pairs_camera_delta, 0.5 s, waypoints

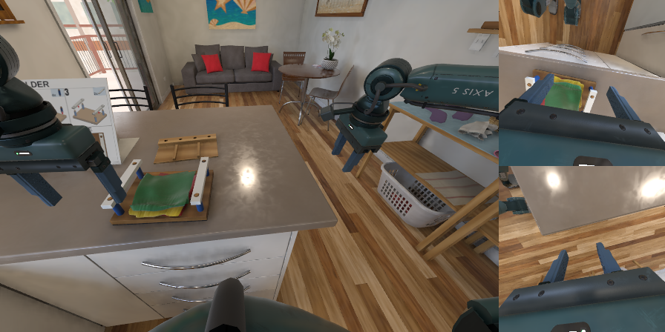R 250 -19 488, -2 67 74, -13 -74 66, 54. L -280 51 309, 0 77 64, -100 4 -5, 100. Base. Head -5 40. Camera 1328, 0 -77 -64

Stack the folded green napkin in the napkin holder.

done
